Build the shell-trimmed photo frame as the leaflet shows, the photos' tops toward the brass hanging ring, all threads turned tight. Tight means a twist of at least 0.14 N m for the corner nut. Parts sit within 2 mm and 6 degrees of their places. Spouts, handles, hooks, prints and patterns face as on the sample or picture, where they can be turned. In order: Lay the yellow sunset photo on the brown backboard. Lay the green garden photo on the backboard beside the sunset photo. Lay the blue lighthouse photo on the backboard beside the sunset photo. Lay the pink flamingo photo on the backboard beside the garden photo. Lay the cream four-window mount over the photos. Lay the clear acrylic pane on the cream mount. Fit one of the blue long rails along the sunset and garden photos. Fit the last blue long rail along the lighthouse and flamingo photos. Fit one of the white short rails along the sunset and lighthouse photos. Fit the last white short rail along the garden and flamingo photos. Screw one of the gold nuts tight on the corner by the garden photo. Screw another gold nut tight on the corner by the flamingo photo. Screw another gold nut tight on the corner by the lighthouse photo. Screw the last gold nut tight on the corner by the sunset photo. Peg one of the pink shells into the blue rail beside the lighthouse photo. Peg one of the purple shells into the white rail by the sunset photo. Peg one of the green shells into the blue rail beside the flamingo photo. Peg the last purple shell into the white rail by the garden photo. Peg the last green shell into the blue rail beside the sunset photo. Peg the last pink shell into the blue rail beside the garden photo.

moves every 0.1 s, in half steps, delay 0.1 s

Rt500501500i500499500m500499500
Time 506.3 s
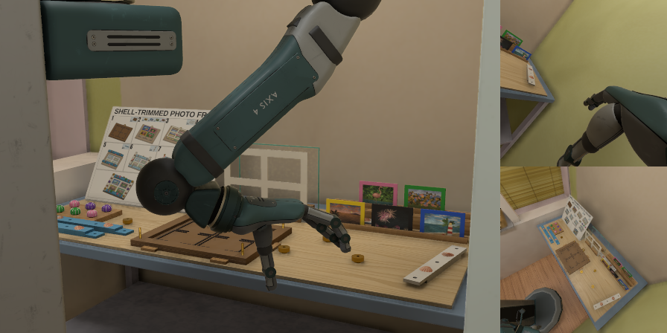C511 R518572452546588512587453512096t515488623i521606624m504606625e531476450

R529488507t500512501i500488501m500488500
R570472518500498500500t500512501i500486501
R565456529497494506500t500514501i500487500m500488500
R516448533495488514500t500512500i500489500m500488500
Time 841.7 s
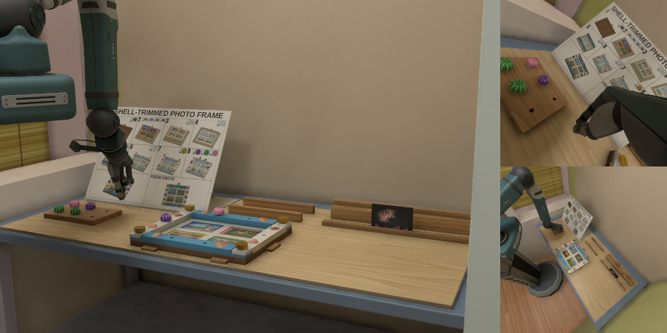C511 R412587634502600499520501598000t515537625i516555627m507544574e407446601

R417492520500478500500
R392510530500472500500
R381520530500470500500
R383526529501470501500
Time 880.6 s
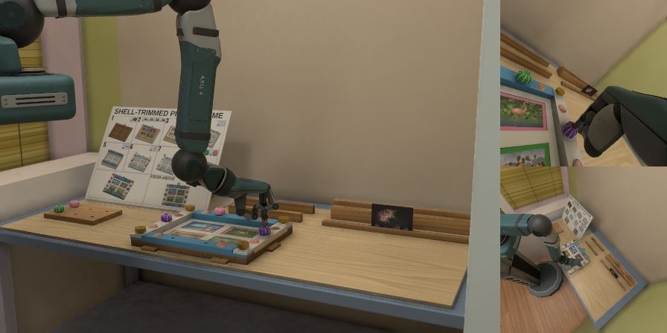C511 R506594576535593513585463537000t521544580i517547624m506544574e468467557

R500512500
R501514501
R501518501
R501520501i500501500
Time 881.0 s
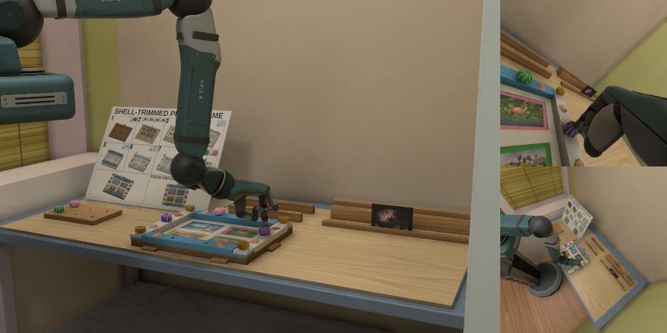C511 R507595577536592513585462537000t521544580i517548624m506544574e469469557

R500522500
R500522500
hold
hold
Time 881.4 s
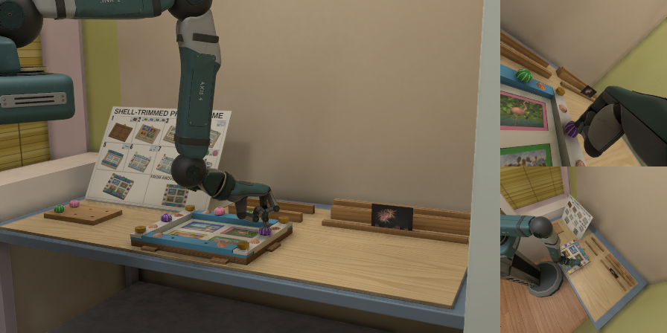C511 R507595577537592514585461537000t521544580i517548624m506544574e469469557

hold
R497522497
R494524497
R494526497i500501500
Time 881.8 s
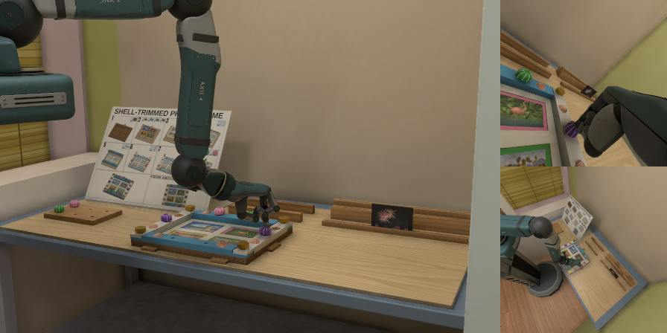C511 R507595577537592514585461537000t521544580i517548624m506544574e469470557

R494528497i500501500
hold
hold
hold
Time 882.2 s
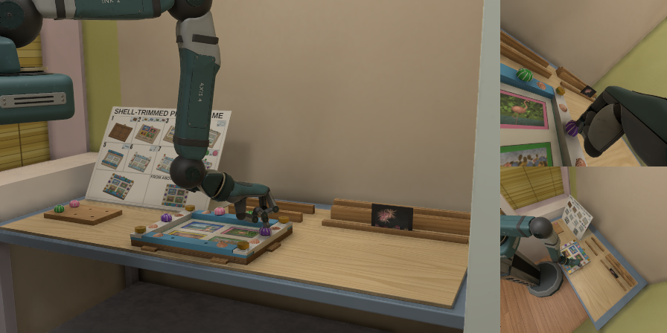C511 R507595576537592514584461536000t521544580i517550625m506544574e469470557

R499518499
R500508500
R500500500i500499499
R499494501
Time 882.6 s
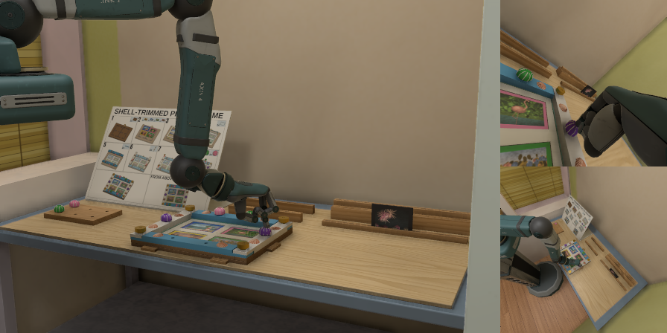C511 R507595576536592513585462537000t521544580i517548625m506544574e469469557

R497486500
R500480500i500501500
R500484500i500501500
Ri500501500
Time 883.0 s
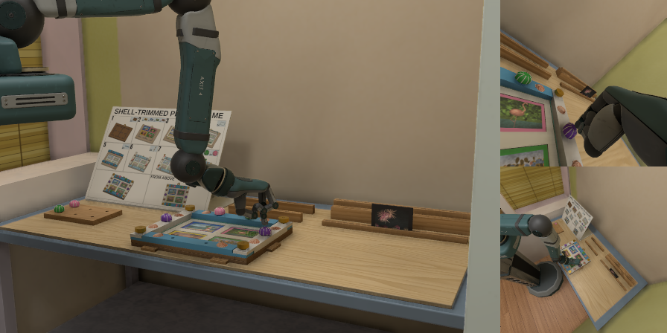C511 R507592576535593513585462537000t521544580i518546624m506544574e468465557

R500500500i500501500
Ri500501500
hold
Ri500501500
R500504500
R500510500
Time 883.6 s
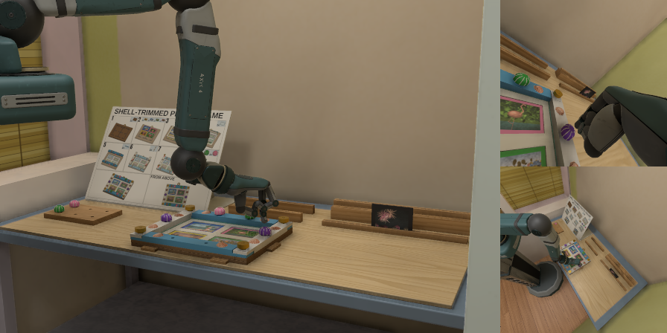C511 R506592576535593513585463537000t521544580i518545623m506544574e468466557

R500514497i500501500
R499514499
R500512500
R500510500
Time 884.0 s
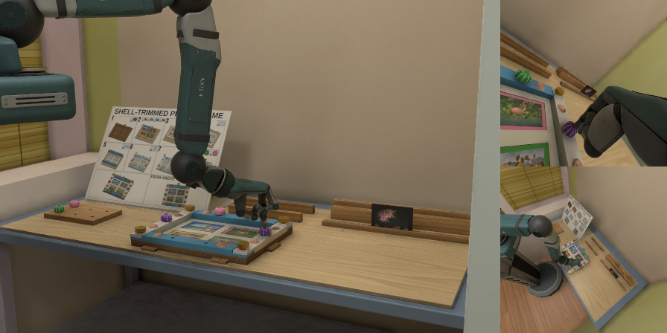C511 R506594576535593513585463537000t521544580i518545623m506544574e469468557

R500512500
R500516500
R500520500i499502501
R500524500
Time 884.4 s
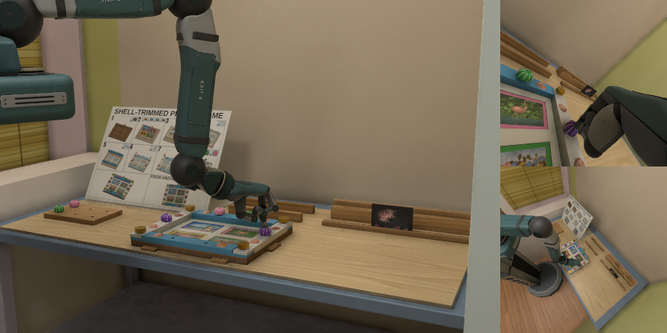C511 R506595576536592513585462537000t521544580i518544623m506544574e469469557

R500528500i499504501
R501528499i499504501
R503524500i499504501
R503516500i499503501
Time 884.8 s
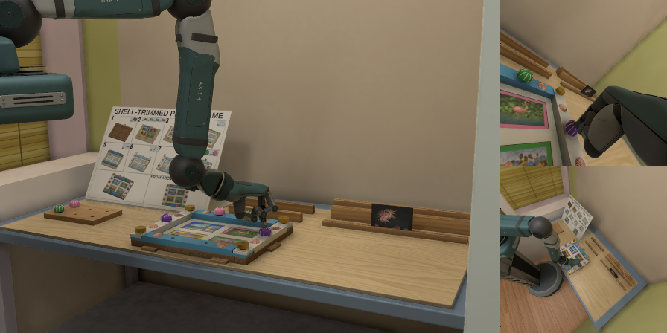C511 R506595576537592514585461536000t521544580i518545624m506544574e469469557

R503508500
R503498500i499504501
R501490499i499505502
R501478499i499506502
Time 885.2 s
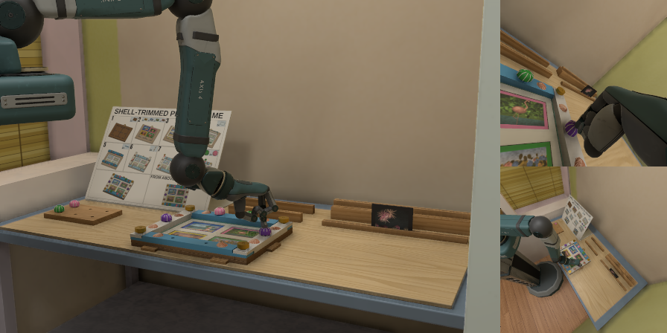C511 R506594576535593513585462537000t521544580i517546624m506544574e469468557

R501478499i499503501
R500488500i500499500
hold
R500500500
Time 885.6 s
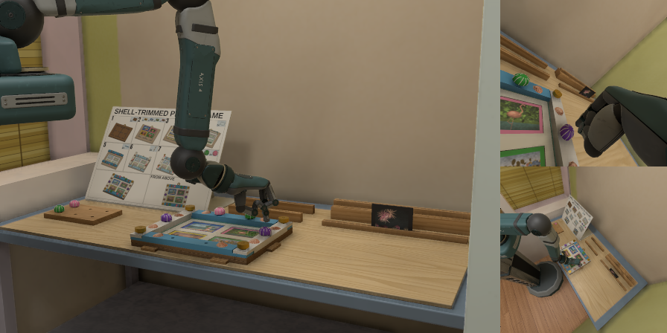C511 R506591576535593513585462537000t521544580i517549625m506544574e468465557

hold
R501498501496500507500
R504496504493500520500
R505492507487500529500
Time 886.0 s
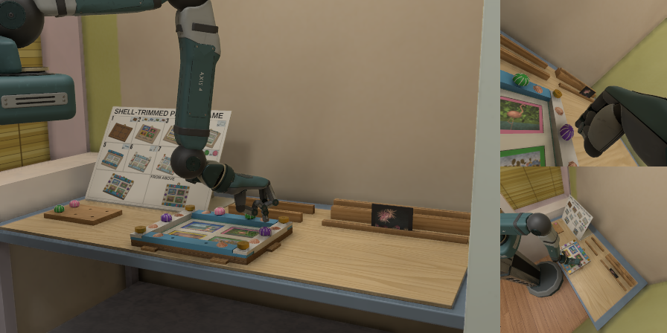C511 R507591576532594511586466538000t521544580i517548625m506544574e467462557

R505492507486498533500
R505492507486498533500
R505492507486500533500
R503492506491500525500
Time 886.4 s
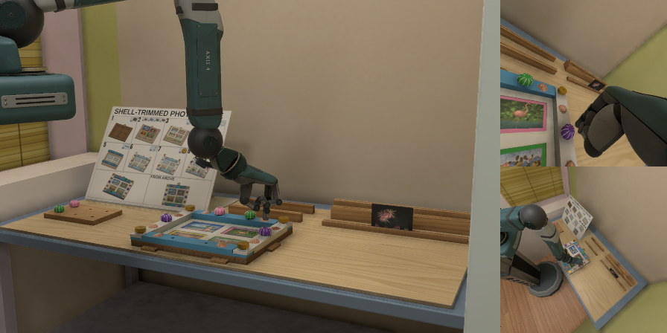C511 R507590577513599503591487540000t521544580i517548625m506544574e465454556

R501496501495500512500
R500500500
hold
hold
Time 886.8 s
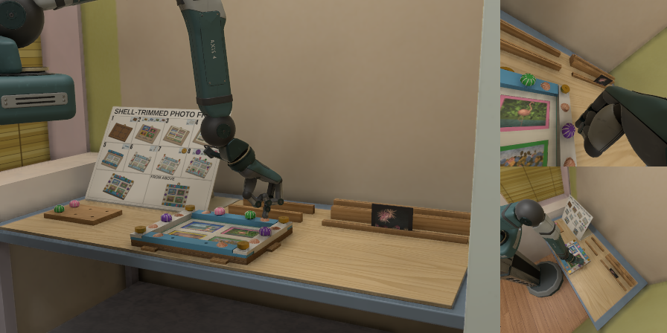C511 R507589578502600499591499540000t521544580i517548625m506544574e464451556

Rt500500502i499503501
Rt499498518i498517504
Rt497481538i497537504
Rt496458540i499547499
Rt496449523i500539495
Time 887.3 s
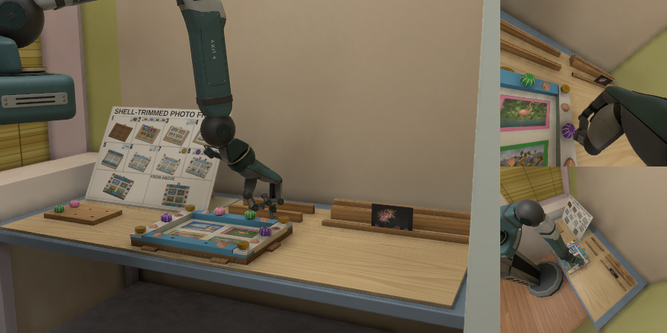C511 R507589578502600499591499540022t518527618i515583629m506544575e464451556

hold
Rt499482498
Rt499493498
hold
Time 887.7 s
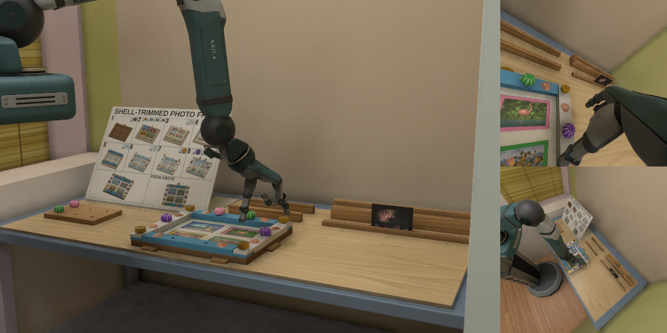C511 R507589578502600499591499540069t515490624i515605624m506544574e464451556

Rt500507501i500493502
R500502500t500516501i500482502
R500504500t500515501
R500506500t500512500i500488500
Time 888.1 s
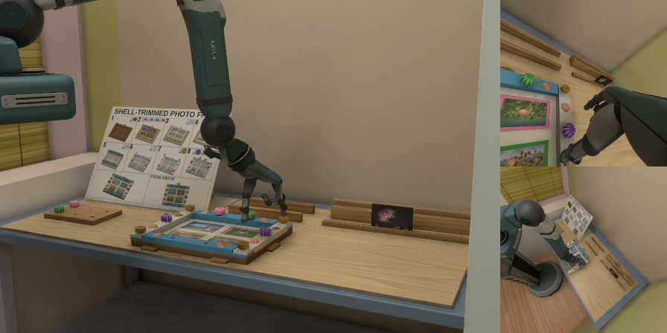C511 R507589578502600499591499540049t515503625i515589626m506544574e464451556

R500506500t500512500i500489500
R500508500t500513500i500489500
R500508500t500512500i500488500
R500508500t500509500i500495500
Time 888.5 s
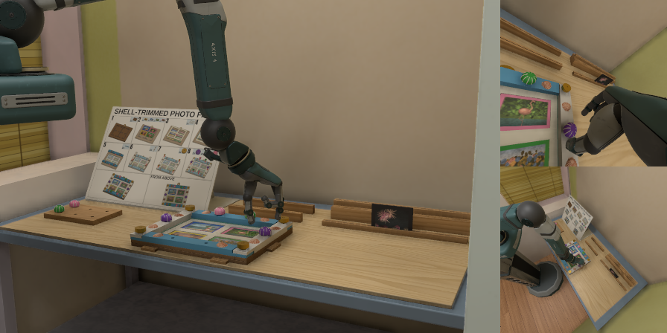C511 R507591578502600499591499540030t515515625i515578626m506544574e465452556

R500506500t500502500i500495500
R500508500t500502500
R500508500t500502499i500495499
R500508500t501512498i501487498m500500498
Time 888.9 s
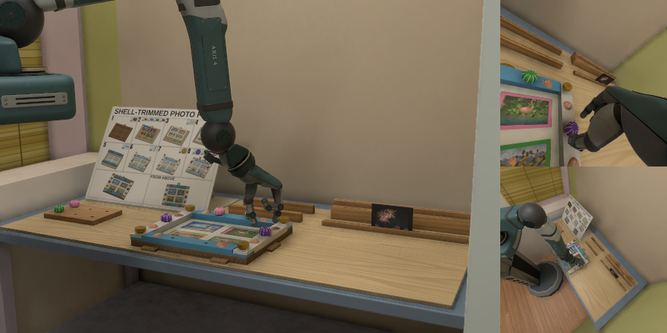C511 R507593578502600499591499540021t515521624i515571625m506543574e465454557

R500508500t500501500i500499500m501500500
R500512500i500504501m500500501
R500516500m500500501
R500518500
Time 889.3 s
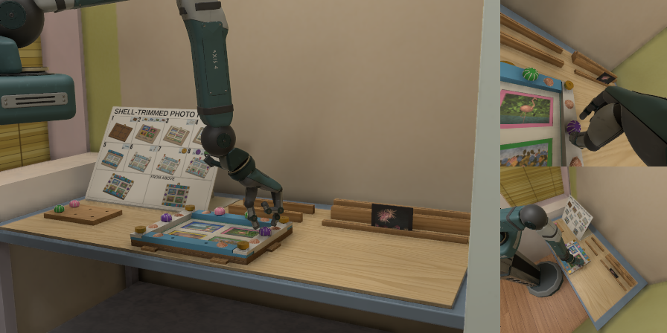C511 R507595578502600499591499540019t515523624i516571626m506543574e466456557

R500518500
R500512500
R500508500
hold
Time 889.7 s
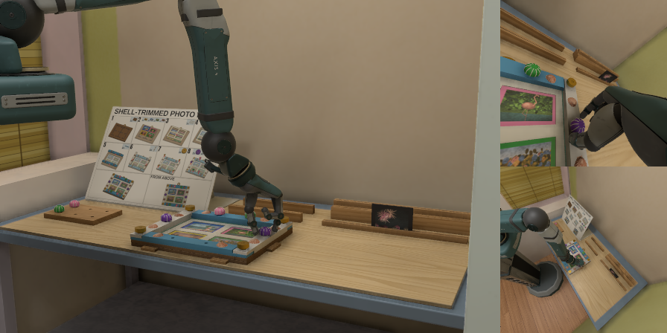C511 R507598578502600499591499540020t515523624i516571626m506543574e467459557

hold
hold
Rt500506500i499494500
hold
Ri500493500
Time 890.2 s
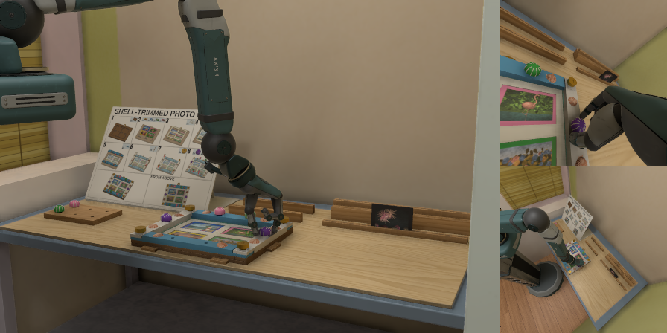C511 R507598578502600499591499540014t515526625i515567626m506543574e467459557

Rt500499500i501493500
Rt501509498i502490497m500500499
Rt502519494i503481493m500500497
Rt503528490i504475489
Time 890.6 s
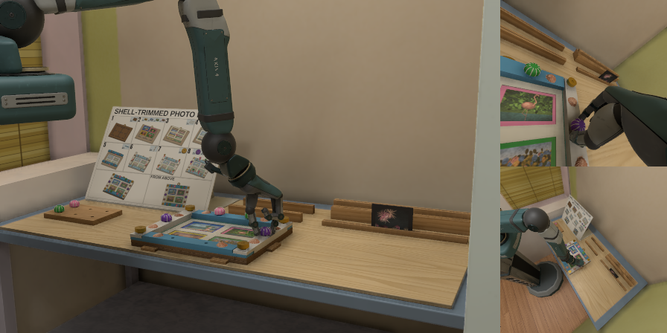C511 R507598578502600499591499540013t515526625i516564626m506543574e467459557

Rm500500497
Rm500500497
R500500500m500500497
Rt502526491m500500497
hold
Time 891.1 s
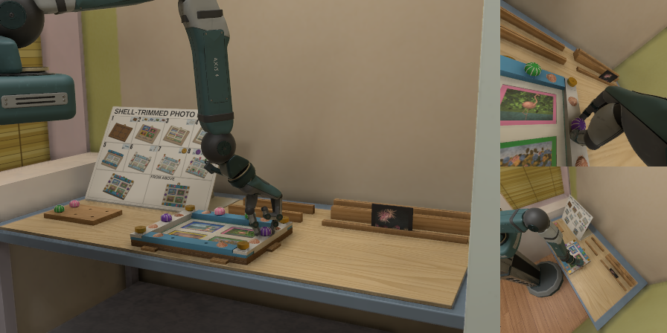C511 R507598578502600499591499540011t515528624i515564625m506544568e467459557

Ri505475490m500500497
hold
R500498500t503526491m500500497
R499496501
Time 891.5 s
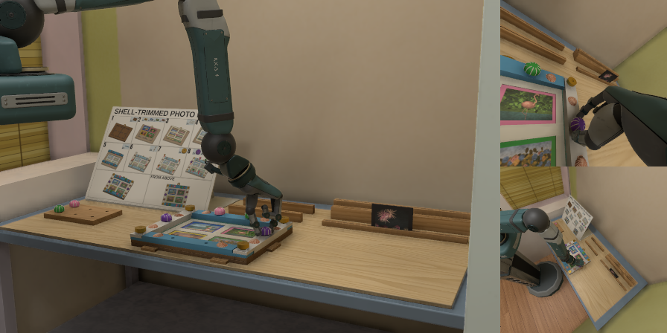C511 R507598577502600499591499540010t511529624i523563626m506544565e467459557

Rt509525491i497475489m500501498
hold
Rt512525491i493475489m500501499
R500496503t514525491i488477488
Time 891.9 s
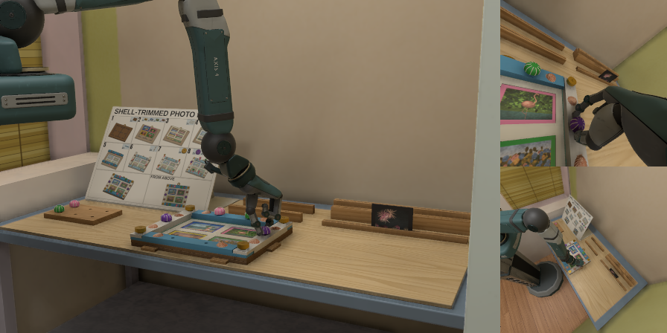C511 R507598577502600499591499540006t509531623i532559624m506545563e467459557

R500496503t516524492i492475488
Rt507516496i499484494
Rt494504498i506495499
Rt492502498i511500500
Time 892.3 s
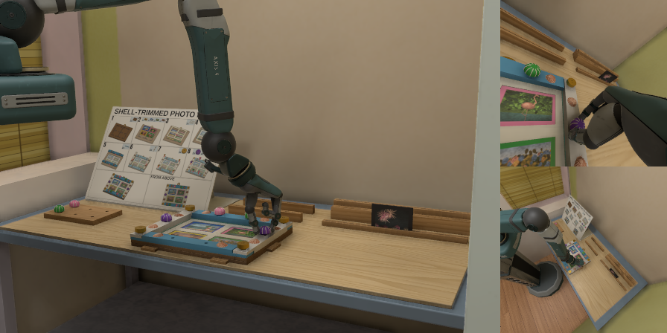C511 R507597578502600499591499541013t518526625i518564625m506545563e467458557

Rt492499499i507502500
Rt497499499i503502500
Ri502502500
Rt502497500i496503500m500499505
Rt505497501i492504500m500499506
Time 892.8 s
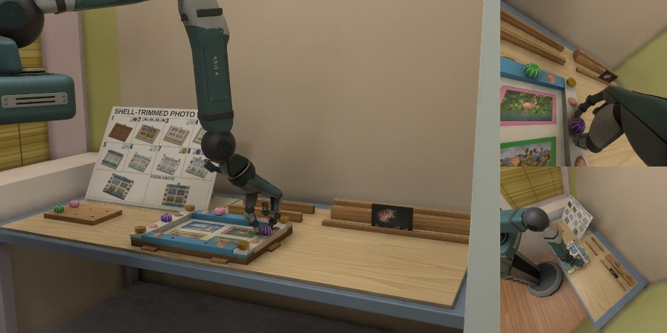C511 R507597578502600499591499540015t509526623i528566626m506545563e467458557

Ri491504500m500500506
Rt504495501i495507500m500500506
Rt502495501i496506500m500500505
Ri497504500
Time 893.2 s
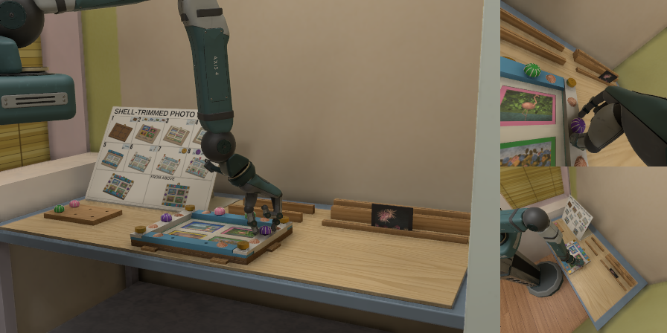C511 R507597578502600499591499540022t514521624i519573626m506544572e467458557

Rm500500502
R500500500497498500500
R500500503493492502500i499500500
R500498503490486502500
